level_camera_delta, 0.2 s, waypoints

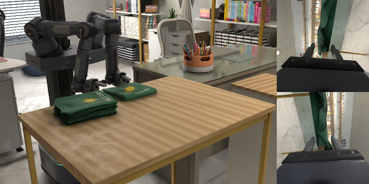R -189 533 1591, 72 -7 -69, -5 -100 5, 56. L -68 533 1684, 48 -7 -88, 3 100 -6, 56. Base. Camera 531, -1 32 95, 100 3 0

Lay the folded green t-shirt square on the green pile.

R499498501 L499499501 B500500500
